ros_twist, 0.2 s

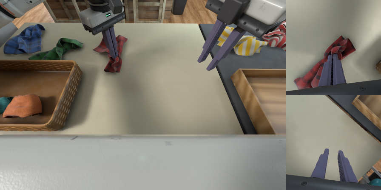R 389 -189 906, 0 0 -100, -87 -50 0, 26. L 520 120 825, 0 1 -100, -76 65 0, 2. Base. Head 0 60. Camera 137 0 1146, 50 0 -87, 0 -100 0

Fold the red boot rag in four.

right_twist: {linear: {x: 0.000, y: 0.000, z: 0.000}, angular: {x: 0.00, y: 0.00, z: 0.00}}
right_gripper: {position: 0.026}
left_twist: {linear: {x: -0.004, y: -0.002, z: 0.000}, angular: {x: -0.01, y: 0.01, z: 0.01}}
left_gripper: {position: 0.000}
cmd_vel: {linear: {x: 0.000, y: 0.000}, angular: {z: 0.00}}
head: {pan: 0.00, tilt: 0.00}
